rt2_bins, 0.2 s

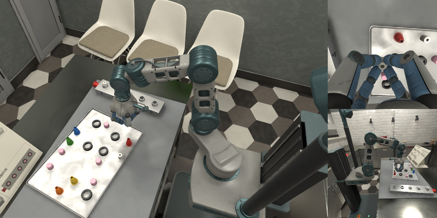R 508 -42 121, 0 1 -100, 79 62 1, 14, tips 0 -16 157, 16 0 157, 0 17 157, -17 0 157. Base. Camera 228 496 993, 13 -59 -79, -96 -28 5

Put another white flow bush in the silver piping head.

0 126 84 128 128 128 128 255 128 128 128 128 128 128 128 128 128 128 128 128 128 128 128
